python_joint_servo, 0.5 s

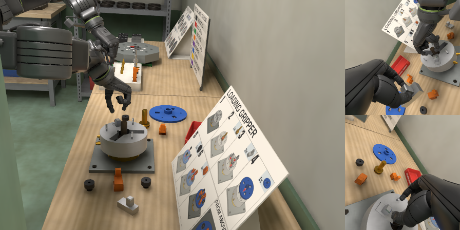R joints 96 23 -108 113 52 -58 74, 473 38 1009, -1 0 -100, 86 51 0, 14, tips 12 21 104, 13 59 105, 6 36 62, -8 34 55, -18 33 50. L joints 116 70 -111 137 72 -58 43, 427 187 1104, 3 3 -100, -87 49 -1, 3, tips 13 -28 104, 13 -50 105, 6 -38 53, -9 -35 47, -18 -35 43. Torso joints 788. Base. Camera 538 -916 1447, 10 90 -43, 99 -7 7
right.servo_j([1.677, 0.401, -1.884, 1.976, 0.907, -1.012, 1.300])
right.gripper.move(0.014)
right.move_thumb(0.012, 0.021, 0.104)
right.move_index(0.013, 0.059, 0.105)
right.move_middle(0.006, 0.036, 0.062)
right.move_ring(-0.008, 0.034, 0.055)
right.move_little(-0.018, 0.033, 0.050)
left.servo_j([2.029, 1.221, -1.941, 2.388, 1.255, -1.013, 0.754])
left.gripper.move(0.003)
left.move_thumb(0.013, -0.028, 0.104)
left.move_index(0.013, -0.050, 0.105)
left.move_middle(0.006, -0.038, 0.053)
left.move_ring(-0.009, -0.035, 0.047)
left.move_little(-0.018, -0.035, 0.043)
torso.move(0.788)
base.move(0.000, 0.000, 0.000)

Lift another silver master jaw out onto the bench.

right.servo_j([1.650, 0.379, -1.890, 1.964, 0.868, -1.024, 1.333])
right.move_thumb(0.013, 0.020, 0.104)
right.move_index(0.012, 0.059, 0.105)
right.move_middle(0.006, 0.036, 0.061)
right.move_little(-0.017, 0.033, 0.049)
left.servo_j([1.784, 1.465, -2.093, 2.353, 0.966, -0.782, 0.576])
left.gripper.move(0.000)
left.move_thumb(0.014, -0.038, 0.101)
left.move_index(0.015, -0.041, 0.102)
